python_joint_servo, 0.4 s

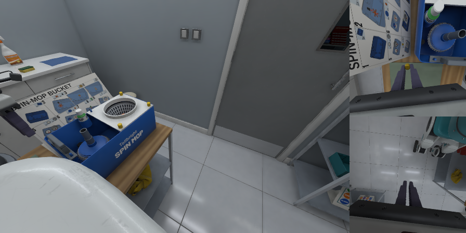R joints 115 64 -88 117 -68 106 -127, 361 -280 310, 0 1 -100, -7 100 1, 9. L joints 76 127 -80 84 -82 90 -27, 95 718 198, 0 1 -100, 26 -96 -1, 17. Torso joints 388. Base. Head 34 40. Camera 140 48 567, 63 43 -65, 56 -83 0
right.servo_j([2.006, 1.121, -1.537, 2.050, -1.187, 1.842, -2.218])
right.gripper.move(0.009)
left.servo_j([1.331, 2.212, -1.399, 1.470, -1.435, 1.563, -0.464])
left.gripper.move(0.017)
torso.move(0.388)
base.move(0.000, 0.000, 0.000)
head.move(0.599, 0.701)

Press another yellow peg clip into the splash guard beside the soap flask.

right.servo_j([2.005, 1.122, -1.538, 2.050, -1.187, 1.841, -2.219])
left.servo_j([1.249, 2.013, -1.158, 1.431, -1.453, 1.707, -0.272])
left.gripper.move(0.008)
